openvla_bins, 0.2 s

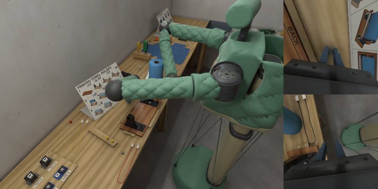R 249 -3 1463, 16 46 87, 91 28 -32, 29. L -115 56 1558, -27 83 49, -55 -55 62, 17. Base. Camera 1098, -1 -75 -67

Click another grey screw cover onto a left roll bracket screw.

128 128 128 128 128 128 66 128 122 108 127 120 122 0 128 128 128
